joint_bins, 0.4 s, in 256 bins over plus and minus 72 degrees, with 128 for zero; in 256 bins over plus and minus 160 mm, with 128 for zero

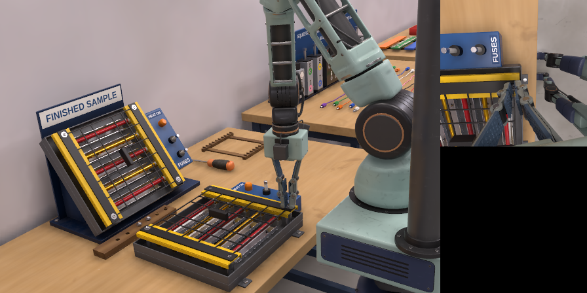R joints -5 30 -32 134 39 25 17, 340 -132 89, 0 0 -100, -97 -24 0, 8. Torso joints 453. Base. Camera -316 909 714, 60 -72 -36, -79 -61 -8

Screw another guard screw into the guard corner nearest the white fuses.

112 134 110 128 149 136 194 0 128 128 128 128
